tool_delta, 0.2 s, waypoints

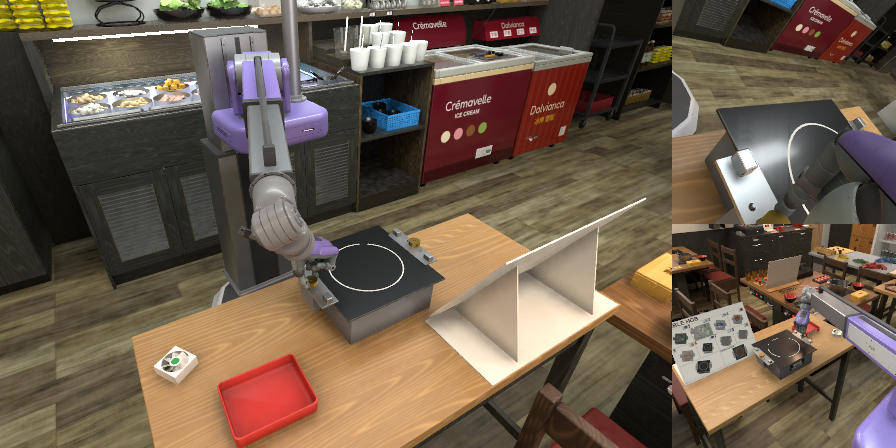R -53 553 649, 0 100 0, 49 0 87, 4, tips 15 29 122, 15 66 123, 7 32 71, -8 28 65, -17 30 57. Base. Camera 668, 0 54 84, 100 0 0

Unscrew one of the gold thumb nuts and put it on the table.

R500500501500500518499t500499500i500501500m500500500r500500499l501500501
